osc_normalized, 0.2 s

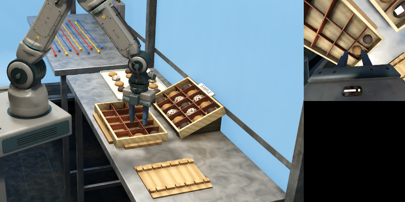R 317 -344 933, 1 -1 -100, 40 -92 1, 40. Base. Camera -678 -1529 1706, 61 68 -41, 76 -65 4

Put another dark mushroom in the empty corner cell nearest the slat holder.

[0.137, 0.244, 0.028, -0.001, 0.005, 0.000, 0.28, 0.000, 0.000, 0.000]
